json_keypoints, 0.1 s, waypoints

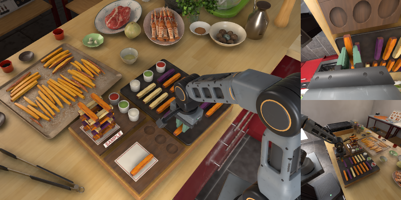R 375 -154 108, 0 0 -100, 97 -25 0, 14. Camera 196 384 930, 31 -54 -78, -87 -49 -1
{"arm": {"points": [374.7, -154.2, 228.4, 358.3, -149.7, 108.3, 391.6, -158.4, 108.4]}}

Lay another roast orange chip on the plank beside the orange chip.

{"arm": {"points": [416.1, -93.6, 232.1, 400.9, -88.6, 112.1, 431.9, -97.4, 112.1]}}
